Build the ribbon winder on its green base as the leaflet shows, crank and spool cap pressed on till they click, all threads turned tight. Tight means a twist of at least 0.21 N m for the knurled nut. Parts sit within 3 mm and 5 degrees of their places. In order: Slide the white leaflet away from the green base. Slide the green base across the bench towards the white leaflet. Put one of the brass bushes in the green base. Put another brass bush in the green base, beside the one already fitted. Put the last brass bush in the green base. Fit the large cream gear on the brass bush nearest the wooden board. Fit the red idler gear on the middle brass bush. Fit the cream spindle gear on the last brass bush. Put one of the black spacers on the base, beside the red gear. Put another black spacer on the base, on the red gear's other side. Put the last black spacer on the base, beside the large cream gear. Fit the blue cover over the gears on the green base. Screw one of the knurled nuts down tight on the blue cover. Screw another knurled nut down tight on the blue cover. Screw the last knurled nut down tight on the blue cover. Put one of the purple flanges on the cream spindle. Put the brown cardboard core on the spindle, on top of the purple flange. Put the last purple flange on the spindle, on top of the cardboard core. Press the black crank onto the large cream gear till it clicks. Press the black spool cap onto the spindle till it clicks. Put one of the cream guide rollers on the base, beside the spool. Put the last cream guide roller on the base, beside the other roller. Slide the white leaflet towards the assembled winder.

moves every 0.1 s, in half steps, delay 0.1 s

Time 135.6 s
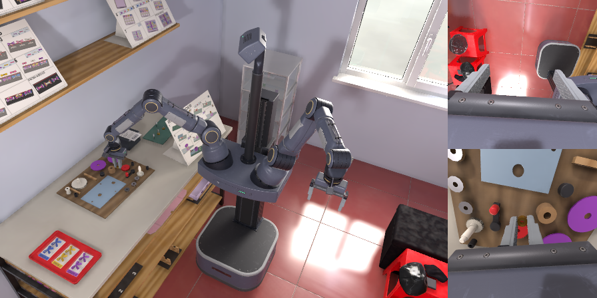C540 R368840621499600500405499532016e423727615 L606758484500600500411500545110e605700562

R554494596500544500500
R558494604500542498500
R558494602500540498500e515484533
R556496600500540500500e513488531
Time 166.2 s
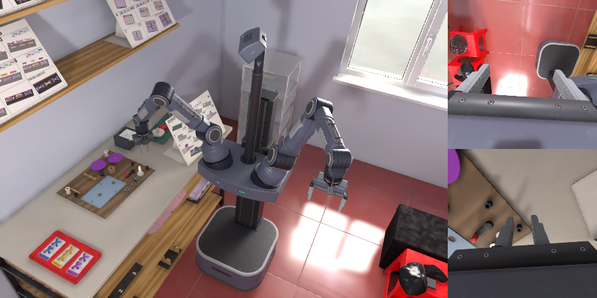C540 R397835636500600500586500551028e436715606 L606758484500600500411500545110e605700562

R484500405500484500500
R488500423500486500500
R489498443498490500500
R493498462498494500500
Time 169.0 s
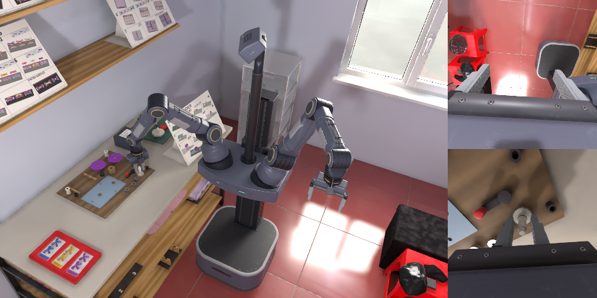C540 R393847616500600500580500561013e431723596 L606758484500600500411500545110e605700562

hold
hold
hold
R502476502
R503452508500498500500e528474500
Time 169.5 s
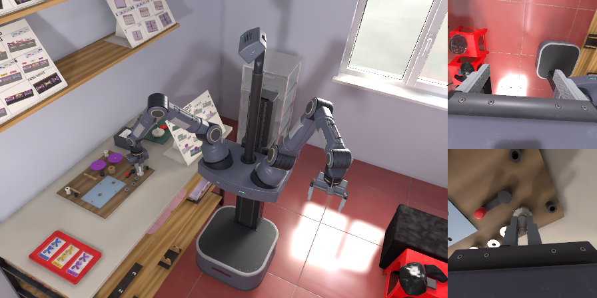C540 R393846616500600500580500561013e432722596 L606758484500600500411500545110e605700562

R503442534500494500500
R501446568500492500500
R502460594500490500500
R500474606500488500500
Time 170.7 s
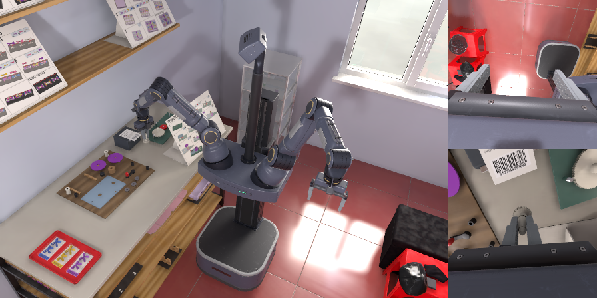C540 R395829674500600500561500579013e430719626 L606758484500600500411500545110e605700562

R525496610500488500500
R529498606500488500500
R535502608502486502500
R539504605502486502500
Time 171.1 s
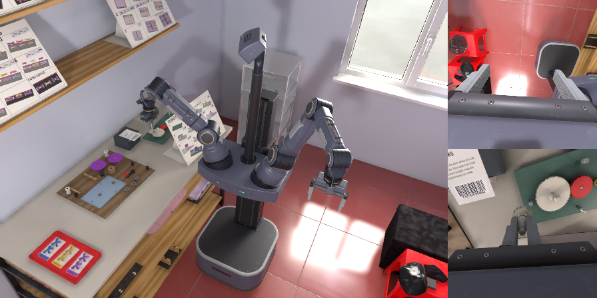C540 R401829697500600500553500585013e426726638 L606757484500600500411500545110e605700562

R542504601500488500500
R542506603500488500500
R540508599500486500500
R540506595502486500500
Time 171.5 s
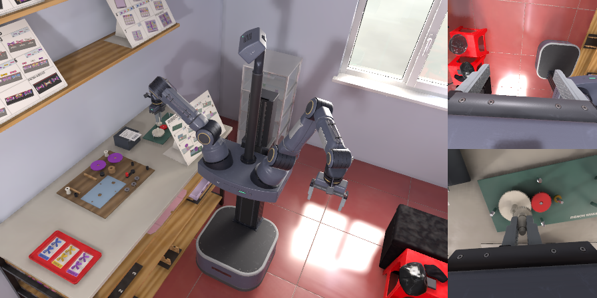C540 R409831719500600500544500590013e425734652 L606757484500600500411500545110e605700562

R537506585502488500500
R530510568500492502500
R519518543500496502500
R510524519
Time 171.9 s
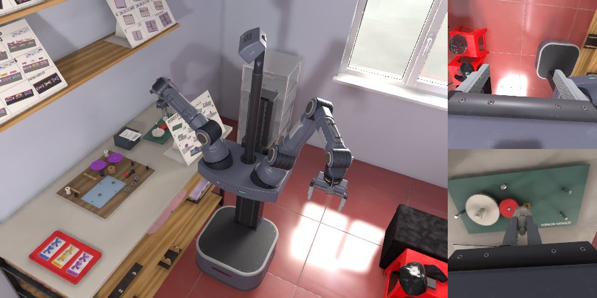C540 R415833733500600500539500592013e427740664 L606757484500600500411500545110e605700562

R502516506
hold
hold
hold
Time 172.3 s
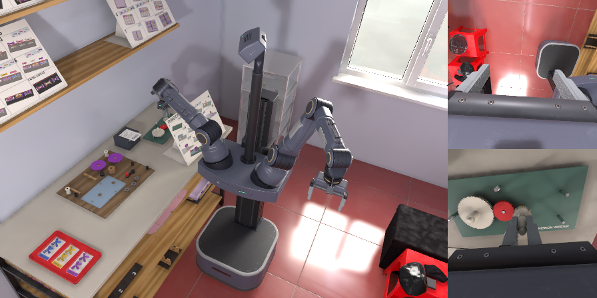C540 R416835734500600500539500592013e427742665 L606757484500600500411500545110e605700562

hold
hold
R502500498
hold
R500498498500498500500
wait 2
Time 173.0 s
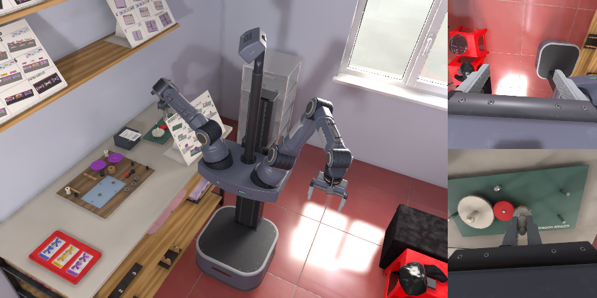C540 R416835734500600500538500593013e427742664 L606757484500600500411500545110e605700562

hold
R502500500
R502504500
R502508500
R502510500
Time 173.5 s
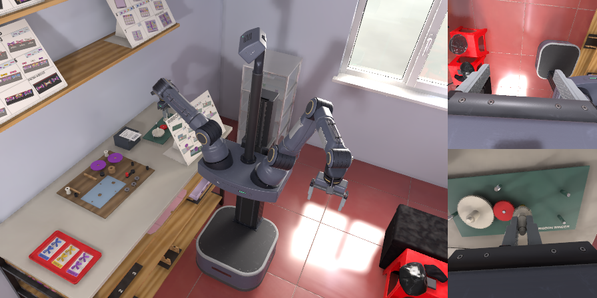C540 R416836734500600500538500593013e427742665 L606757484500600500411500545110e605700562

R500510498
R500510498e492512499
R500508498
R500504500
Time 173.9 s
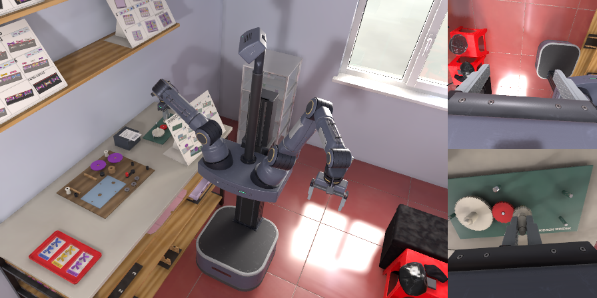C540 R416839734500600500538500593013e426744665 L606757484500600500411500545110e605700562

hold
hold
R502510500
R502522500
R502528500
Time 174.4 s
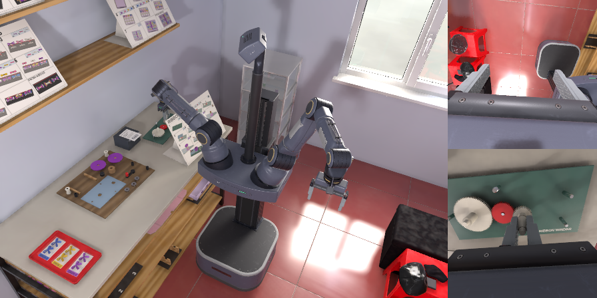C540 R416840734500600500538500593013e426746665 L606757484500600500411500545110e605700562

R500524500500500500510
R500512500500500500509
hold
hold
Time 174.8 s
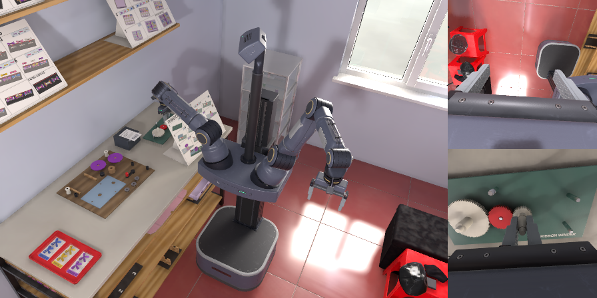C540 R416845734500600500538500593023e425748666 L606757484500600500411500545110e605700562

hold
hold
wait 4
R502476500
R500450498
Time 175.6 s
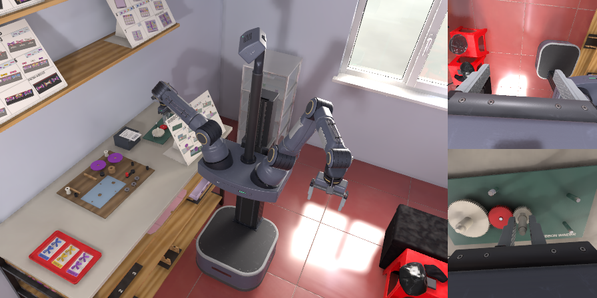C540 R416844734500600500538500593022e425747666 L606757484500600500411500545110e605700562

R497424488
R494418474500500500508
R479444443
R469488414500498498500
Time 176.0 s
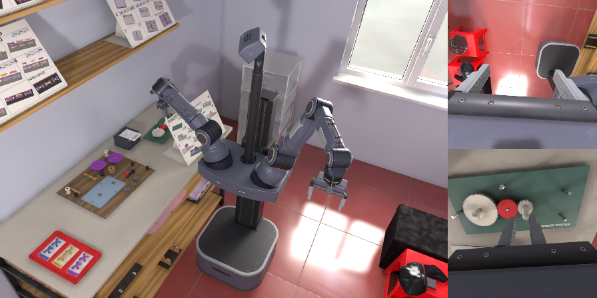C540 R414829730499600500538500593022e427736658 L606757484500600500411500545110e605700562

R464512401500496498500
R464516399500496500500
R464518399
R464516401500498500500e493480442
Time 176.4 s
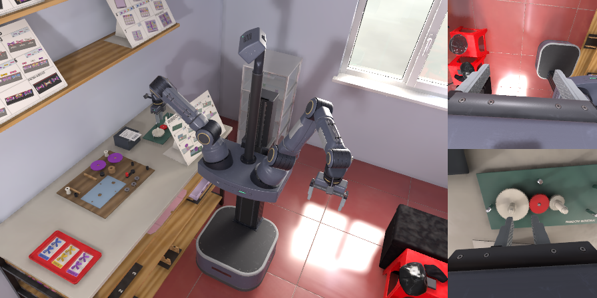C540 R406831709500600500536500593030e426729645 L606757484500600500411500545110e605700562

R464518399498496500500
R462518397
R464518399500498500500
R464518401500496500500
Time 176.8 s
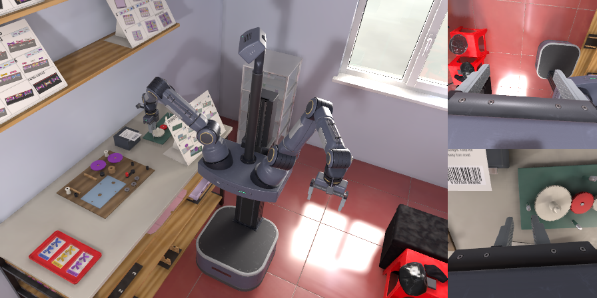C540 R398836687500600500534500594030e426725634 L606757484500600500411500545110e605700562

R464516401
R464518399500496500500
R464518397
R464518399498498500500
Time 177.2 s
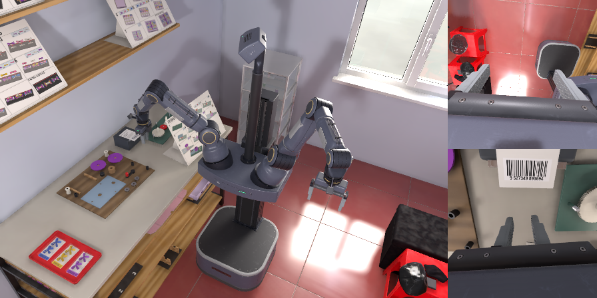C540 R391840666500600501531499595030e425724623 L606758484500600500411500545110e605700562

R464518401498496500500e492510444
R464516405
R469514414500498500500
R474512428500498500500
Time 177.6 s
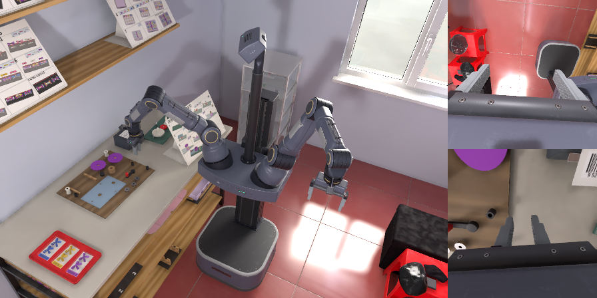C540 R383843645500600500530500596030e424726612 L606758484500600500411500545110e605700562

R482510447
R489506467
R495502482
hold
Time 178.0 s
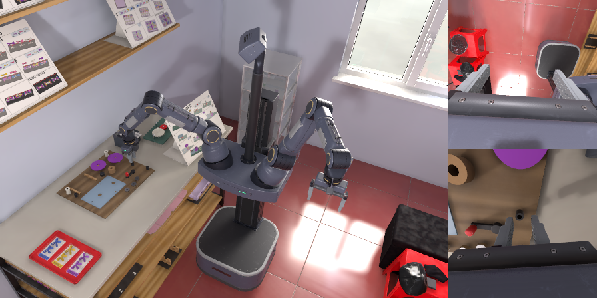C540 R379845635500600500529500596030e423728607 L606758484500600500411500545110e605700562

hold
hold
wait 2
R502498504
hold
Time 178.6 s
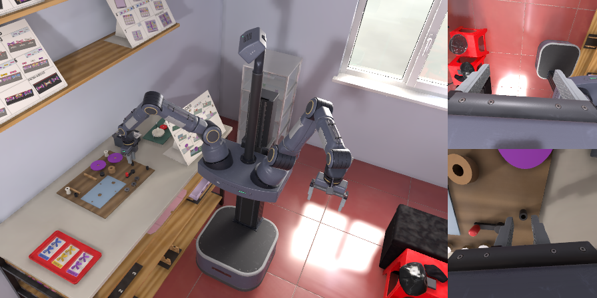C540 R379845634500600500529500596030e423728608 L606758484500600500411500545110e605700562

R502498504
hold
hold
R502514502
R502528502
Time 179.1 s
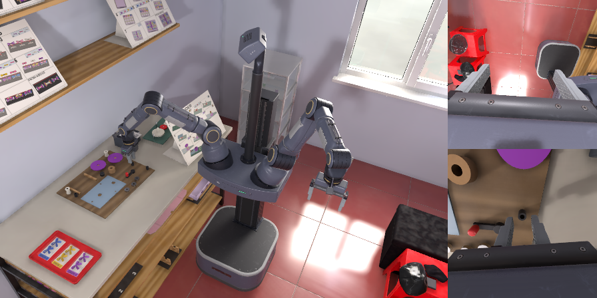C540 R379846635500600500529500596030e423729608 L606758484500600500411500545110e605700562

R502532502
R500528502
R502516502
R502506500
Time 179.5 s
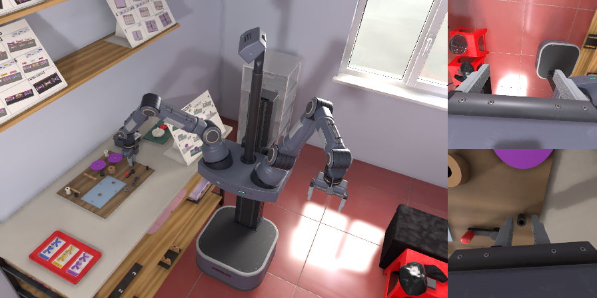C540 R379852635500600500529500596030e420733608 L606758484500600500411500545110e605700562

hold
R502498502500498500478
hold
hold
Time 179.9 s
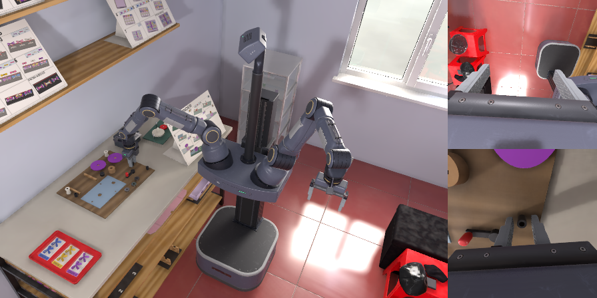C540 R379852635500600500528500596026e420732608 L606758484500600500411500545110e605700562

hold
hold
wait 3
R505480510
R512464521
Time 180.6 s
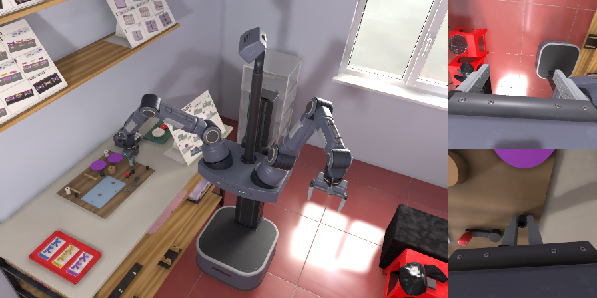C540 R379852635500600500528500596015e421731609 L606758484500600500411500545110e605700562

R523468542500496500500
R535482563500490500500
R545490583500486500500
R552490594500486500500
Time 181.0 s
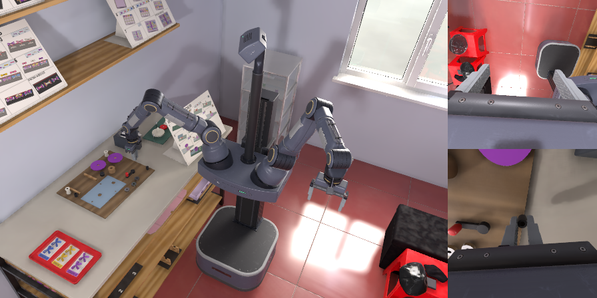C540 R386846648500600500522500598015e423726617 L606758484500600500411500545110e605700562

R554488600500486500500
R556486602500486500500e511492557
R556486604500486500500
R556488602500486500500
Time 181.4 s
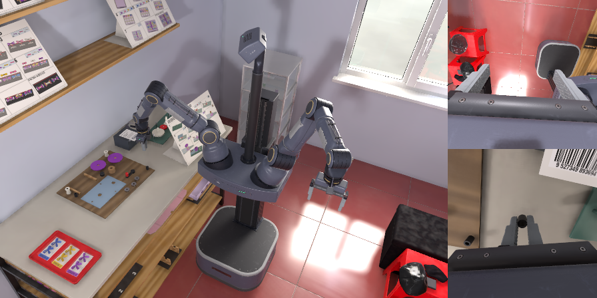C540 R397844669500600500512500599015e426724630 L606758484500600500410500545110e605700562

R554488600500486500500
R554488602500486500500
R556488602500484500500
R556488602500484500500
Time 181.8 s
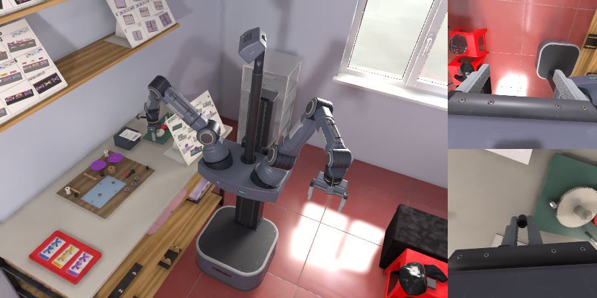C540 R409842690500600500501500600015e428725642 L606757484500600500411500545110e605700562

R556488602502486500500
R552488596502486500500
R549488590500488500500
R542492577500490500500
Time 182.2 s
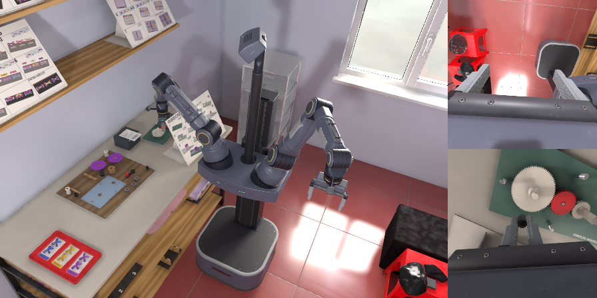C540 R420839711500600500491500600015e431728654 L606757484500600500411500545110e605700562

R528500554500492500500
R517506531
R509506513502498500500
R504502504
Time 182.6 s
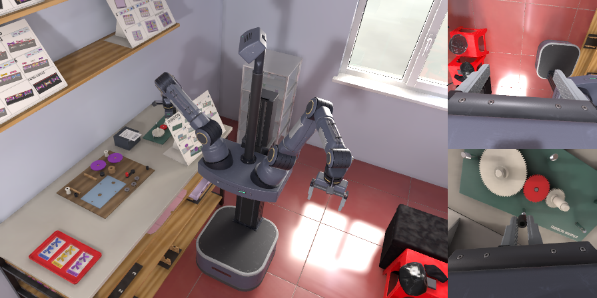C540 R424840719500600500487500599015e431731659 L606757484500600500411500545110e605700562

hold
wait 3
R500498498
hold
hold
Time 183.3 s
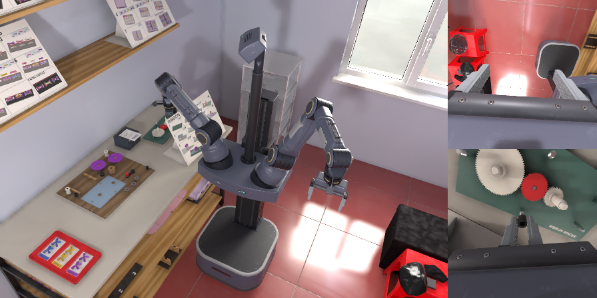C540 R424840719500600501487499599015e431731659 L606757484500600500411500545110e605700562

R500500500498500500500
hold
hold
R500502500
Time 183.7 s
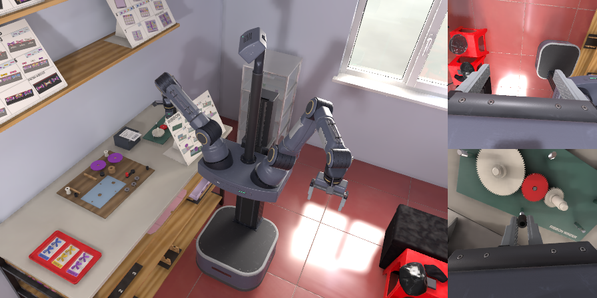C540 R424840719500600500487500599015e431731660 L606757484500600500411500545110e605700562

R500506500
R500510500
R500510500e492510499
R502510500
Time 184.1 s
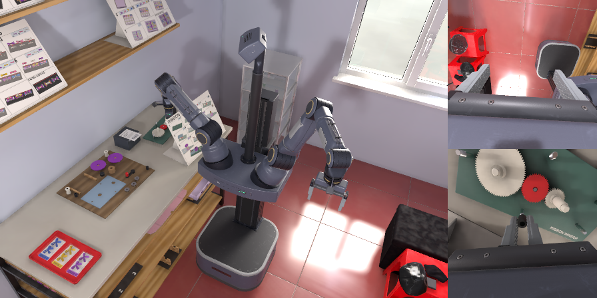C540 R424842719500600500487500599015e430733660 L606757484500600500411500545110e605700562

R500510498
hold
R500502500
hold
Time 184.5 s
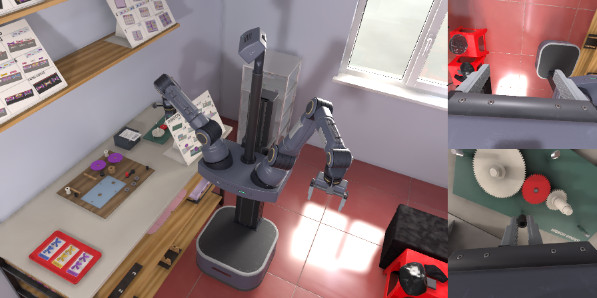C540 R424844719500600500487500599015e430734660 L606757484500600500411500545110e605700562

hold
R502516500
R502532500
R500538500
R500532500500500500510
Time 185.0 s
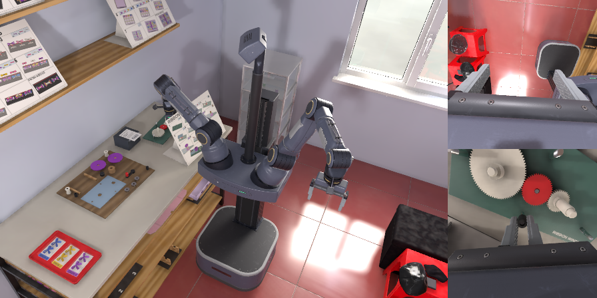C540 R424848719500600500487500599015e429737662 L606757484500600500411500545110e605700562

R500520500502500500509
hold
hold
hold
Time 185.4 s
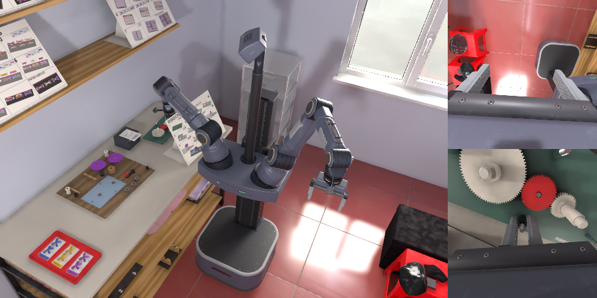C540 R424852719501600500487500599019e428738663 L606757484500600500411500545110e605700562

hold
hold
hold
R502476500
R500450498500500500506
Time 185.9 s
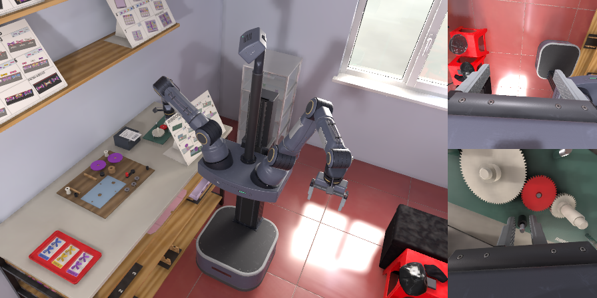C540 R424850719500600500487500599024e428737662 L606757484500600500411500545110e605700562

R493430483
R481430461500502500500
R465460435498508500500
R453494415498514500500
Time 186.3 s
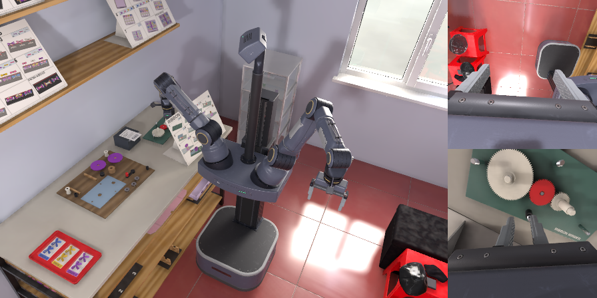C540 R420838711500600500489500599030e431727653 L606757484500600500411500545110e605700562

R448516406500516500500
R446518404500514500500
R446516404500514500500
R448516404500514500500
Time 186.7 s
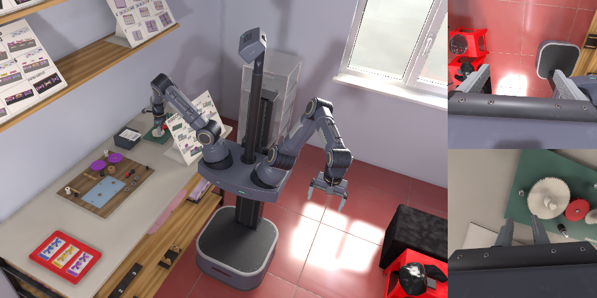C540 R408841691500600500500500600030e428725642 L606757484500600500411500545110e605700562

R452516402500514500500
R456514401500516500500e487500443
R466512398498516500500e491498441
R475510392498516500500
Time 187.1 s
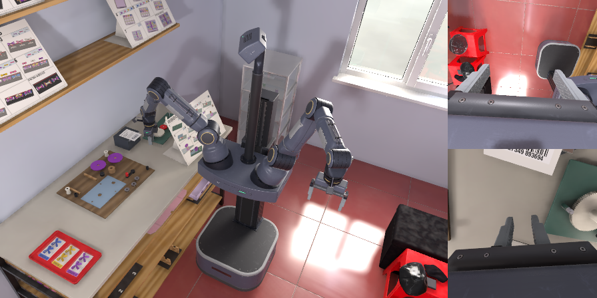C540 R399844670500600500511500599030e426724630 L606758484500600500411500545110e605700562

R487508391500514500500
R497504390500512500500
R509500393500510502500
R516498396498510502500
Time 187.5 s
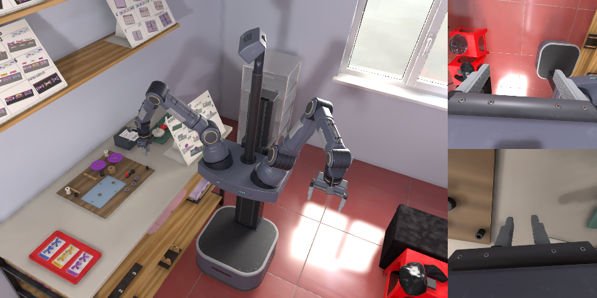C540 R398846646500600501521499598030e429721618 L606758484500600500411500545110e605700562

R519498408498510500500
R518498420500510498500
R515498441500508500500
R509498463500504500500
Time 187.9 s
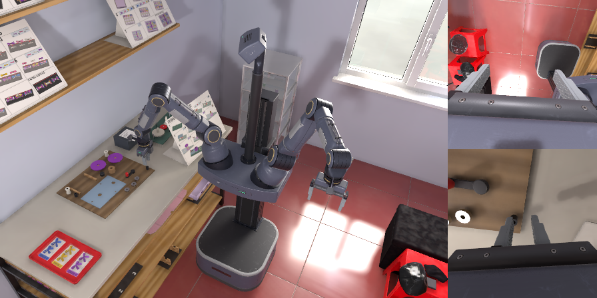C540 R401845629500600501527500596030e433718609 L606758484500600500411500545110e605700562

R507498481
hold
hold
hold
R500500502
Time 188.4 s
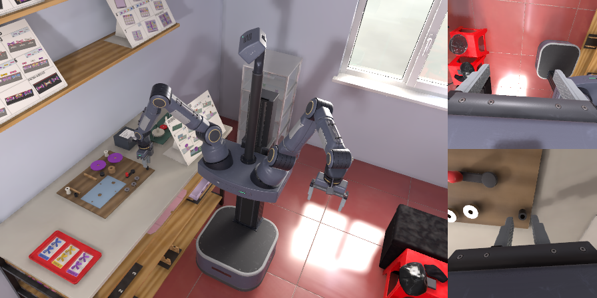C540 R402845627500600500528500596030e433718608 L606758484500600500411500545110e605700562

R500502502
R502514502
R502526502
R500532502
R500528502
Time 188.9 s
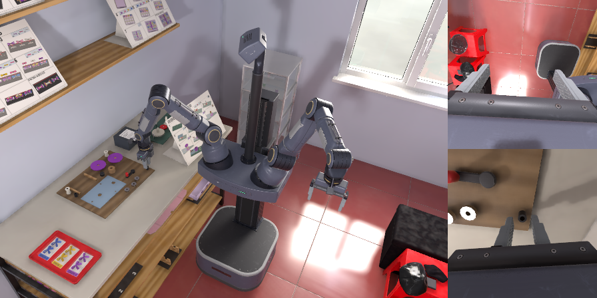C540 R402850627500600500528499596030e430721608 L606758484500600500411500545110e605701562

R502518502
hold
hold
R500498500500500500478
